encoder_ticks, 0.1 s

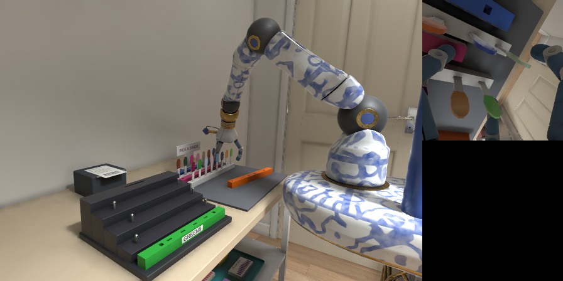R joints -16 47 -43 102 41 28 46, 570 -192 58, 23 -26 -94, -7 -96 26, 104, tips 0 -59 146, 52 30 147, -52 30 147. Torso joints 518. Base. Camera 28 758 325, 53 -83 -18, -84 -55 3
1866,2581,1559,3213,2510,2363,2567,104,0,-59,146,52,30,147,-52,30,147,518,0,0,2048

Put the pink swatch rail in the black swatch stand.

1866,2589,1555,3209,2506,2360,2568,105,0,-61,147,52,30,147,-52,30,147,518,0,0,2048
